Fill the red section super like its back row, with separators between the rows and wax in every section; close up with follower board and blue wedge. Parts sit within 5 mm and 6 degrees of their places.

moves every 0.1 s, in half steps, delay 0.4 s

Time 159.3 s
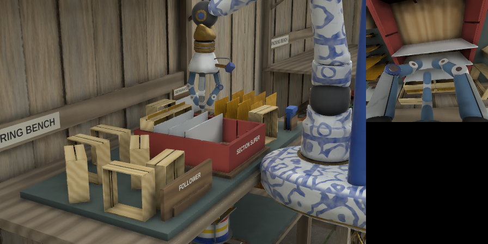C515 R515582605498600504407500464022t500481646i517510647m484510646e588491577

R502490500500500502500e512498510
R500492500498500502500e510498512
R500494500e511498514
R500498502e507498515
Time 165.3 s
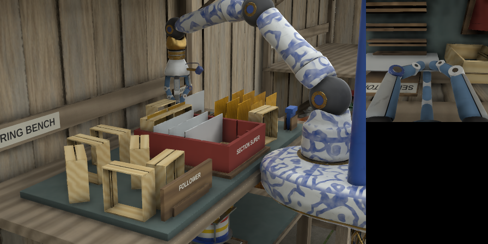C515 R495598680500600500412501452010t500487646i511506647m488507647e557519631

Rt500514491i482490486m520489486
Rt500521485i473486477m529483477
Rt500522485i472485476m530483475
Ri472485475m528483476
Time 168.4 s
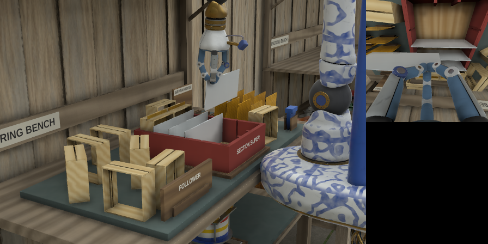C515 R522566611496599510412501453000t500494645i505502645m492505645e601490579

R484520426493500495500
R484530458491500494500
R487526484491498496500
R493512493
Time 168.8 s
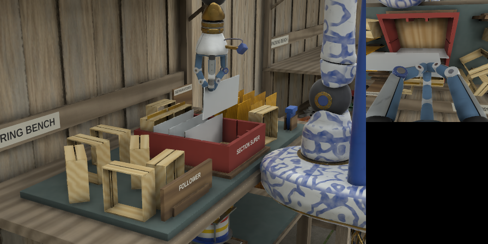C515 R520567588498600508412502453000t500494645i505502645m492505645e601490578

hold
R500500500
hold
hold
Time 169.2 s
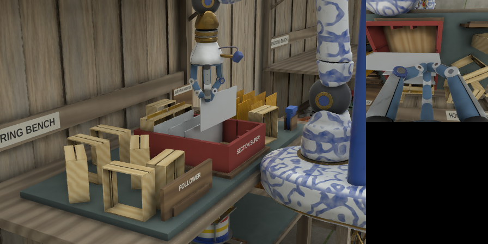C515 R517572577502600504412503452000t500494645i505502645m492505645e595490581

hold
hold
hold
R500500502
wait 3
R500502500
R502506498502502500500
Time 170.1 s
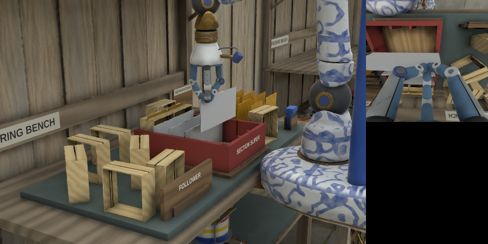C515 R517572576502600503412503452000t500494645i505502645m492505645e595490581

R502510498
R502510498
R502510500502502500500
R502510500
R502510498
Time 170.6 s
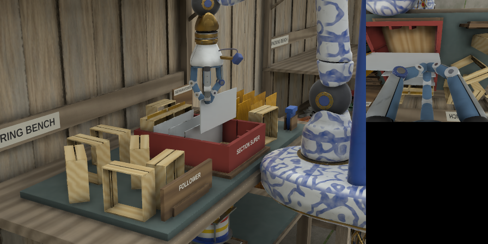C515 R517573576502600504412503453000t500494645i505502645m492505645e595490581

R502510500
R500506502
R498504502
R498502502
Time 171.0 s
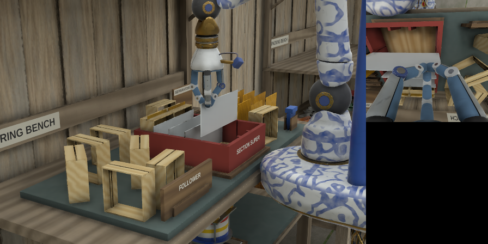C515 R517575576502600505412504453000t500494645i505502645m492505645e594490582

R501502504
R505504507
R505504505
R504504501
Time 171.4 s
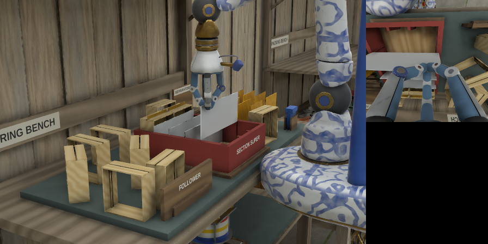C515 R517577576502600505412504453000t500494645i505502645m492505645e594490582

R502504500
R500502500
R498502502
R496502503
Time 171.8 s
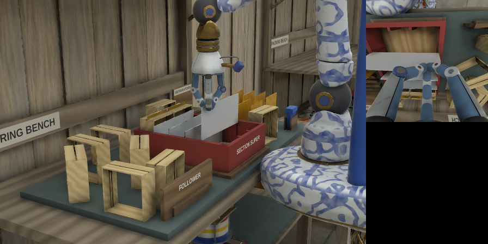C515 R518578577502600505412504453000t500494645i505502645m492505645e594490582

R498504500
R499506496
hold
hold
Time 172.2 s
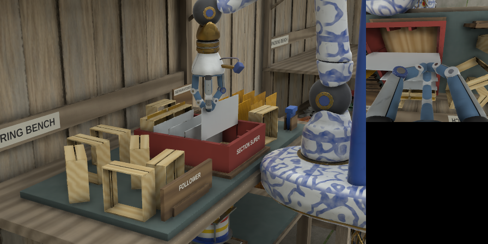C515 R518579577502600505412504453000t500494645i505502645m492505645e594490582

hold
R500512498504502497500
R499526494507502497500
R497542494506500497500
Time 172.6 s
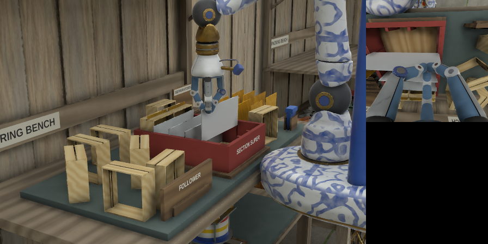C515 R518579577502600505412504453000t500494645i505502645m492505645e593490582

R500550498
R500554502m528483477
R500550500
R500536500
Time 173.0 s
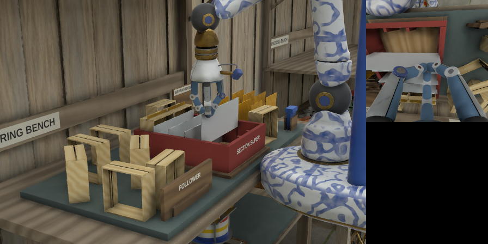C515 R518583576504600508411507454000t500494645i505502645m492505645e591490583

R502522500t500516490i478488483m522487484
R502510500t500506497i492496495m508495495
Rt500499500i501500500m499500500
Rt500499500i501501500m499501500
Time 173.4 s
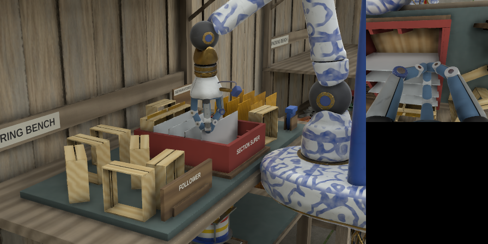C515 R518594576504600508411507454000t500494645i505502645m492505645e585491586

Rt500499500i501501500m499501500
Rt500498499i501501499m499501499
Ri502501499m499501499
Ri501501500
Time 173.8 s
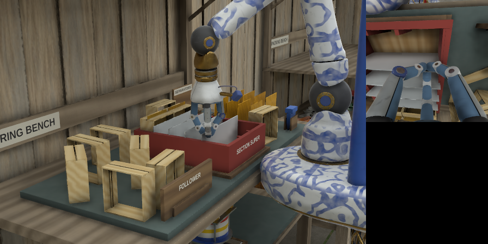C515 R518596576504600508411507454002t500492646i506503646m490506646e583491587

Rt500499500
Rt500498501i502502501m500500501
Rt500498501i503502501
Rt500497501i503502501m500500501
Rt500498501
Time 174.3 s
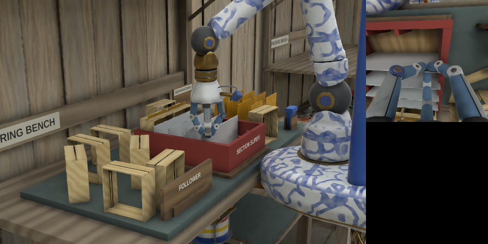C515 R518596576504600508411507454007t500490645i509504645m488507645e583491587

R500496502t500496501i503503500m497501500
R499476504t500491500i508505500m492504500
R496450509500500502500t500486500i512507500m488507500
R487430527501500504500t500483500i515509500m485509500
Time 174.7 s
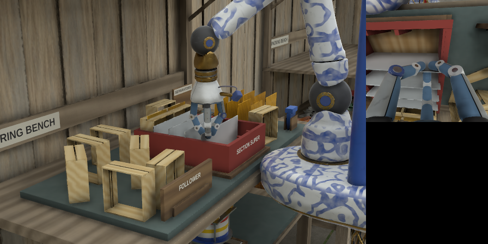C515 R518596576504600508411507454010t500487646i511506646m488507646e583491587

R477428549501500508500t500483500i516509500m484509500
R463450574503500507500t500483500i516509500m484509500
R454476592503500507500t500483500i516509500m484509500
R450494601503500507500t500483500i516509500m484509500
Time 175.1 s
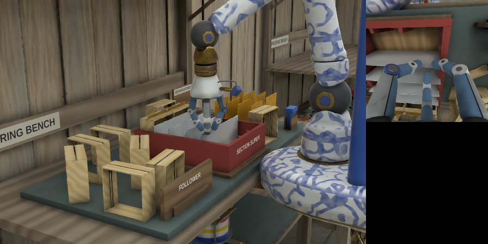C515 R517591577503600508411507454027t500478646i518510646m482511646e586491586

R452498601504500509500t500482500i516510500m484509500
R452500601504500509500t500482500i516510500m484509500
R452500601504498509500t500485500i516509500m484509500e468512549
R450502601504498509500t500488500i512507500m488507500
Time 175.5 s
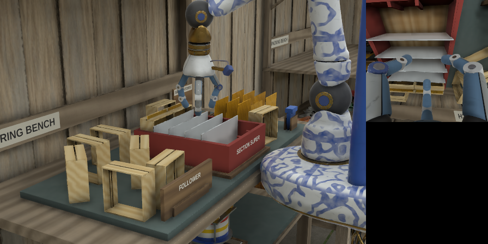C515 R510580591498600509411503454071t500456647i537521646m463521646e588491587

R450500601504500509500
R450500601504500509500t500496500
R452500601504500509500
R452500601504500509500
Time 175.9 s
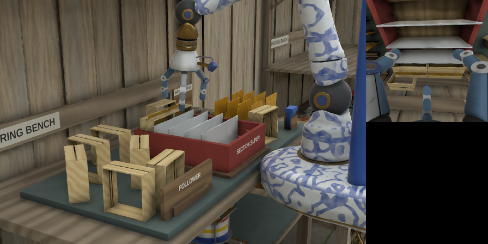C515 R499580612492599511411498454117t500433647i557533647m443533647e581493595

R449502599504500509500
R449506597504500511500
R452512592502500510500
R465526574501500508500
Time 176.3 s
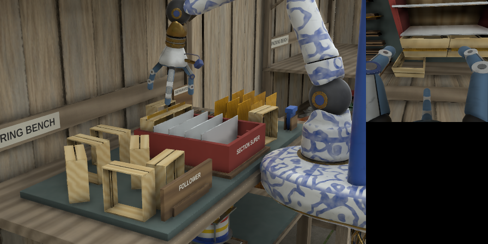C515 R489580633486598512412494453132t500426647i564537647m436537647e574497606

R475536549503500504500
R486526523
hold
hold
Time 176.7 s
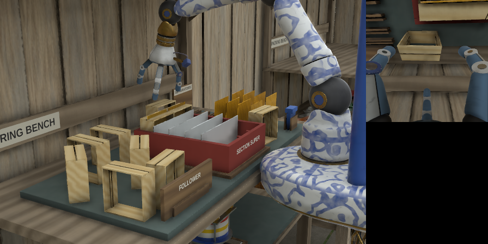C515 R478581654480597513412489453132t500426647i564537647m436537647e566505617

hold
R500500500
hold
R500504500
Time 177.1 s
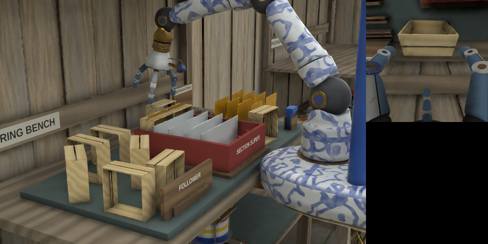C515 R475586660479597514412488453132t500426647i564537647m436537647e562509622

R498510500
R496518503498502500500
R498522502
R500522502
R500518500
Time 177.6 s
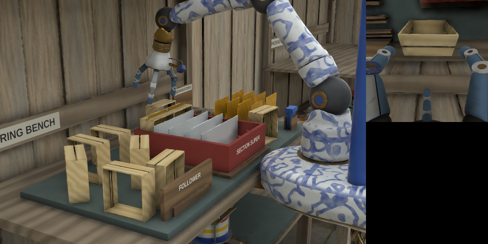C515 R475586660479597515412488453132t500426647i564537647m436537647e562509621

R500512500t500506500i496497500m504498500
R500506500t500512500i491495500m509495500
R500502500t500512500i490494500m510495500
Rt500497500i502500500m509495500
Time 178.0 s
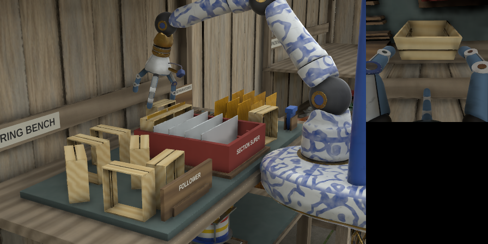C515 R474590661479597514412487454132t500426647i564537647m436537647e561510622

R500500500t500495500m509495499
Rm509494500
Rt500504500i493495501m502499500
Rt500511501i486492501m505497501
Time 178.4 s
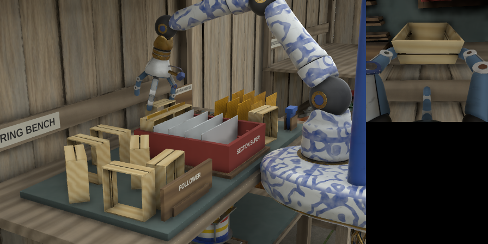C515 R474592661479597514412487454119t500433647i559537646m444533647e561510623

Rt500514501i483490501m508495500
hold
Ri489487501
Ri490485501
